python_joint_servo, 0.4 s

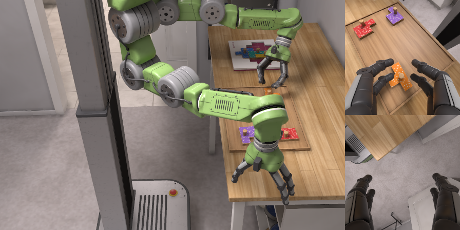R joints 46 3 81 26 56 -140 43, 426 -541 1068, 4 0 -100, 83 -56 3, 126, tips 18 -74 147, 18 74 147, -18 74 147, -18 -74 147. L joints -2 27 50 9 79 -133 19, 551 57 984, -33 -47 -82, -82 58 0, 37, tips 18 27 146, 18 -27 147, -18 -27 147, -18 27 146. Torso joints 810. Base. Camera 231 -1286 1923, -4 78 -63, 100 1 -4
right.servo_j([0.802, 0.054, 1.415, 0.462, 0.980, -2.446, 0.743])
right.gripper.move(0.126)
right.move_thumb(0.018, -0.074, 0.147)
right.move_index(0.018, 0.074, 0.147)
right.move_middle(-0.018, 0.074, 0.147)
right.move_ring(-0.018, -0.074, 0.147)
left.servo_j([-0.039, 0.476, 0.871, 0.166, 1.379, -2.320, 0.335])
left.gripper.move(0.037)
left.move_thumb(0.018, 0.027, 0.146)
left.move_index(0.018, -0.027, 0.147)
left.move_middle(-0.018, -0.027, 0.147)
left.move_ring(-0.018, 0.027, 0.146)
torso.move(0.810)
base.move(0.000, 0.000, 0.000)

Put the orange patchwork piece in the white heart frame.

right.servo_j([0.802, 0.054, 1.415, 0.461, 0.980, -2.446, 0.743])
left.servo_j([-0.039, 0.480, 0.854, 0.173, 1.371, -2.308, 0.326])
left.move_index(0.018, -0.026, 0.147)
left.move_ring(-0.018, 0.026, 0.147)
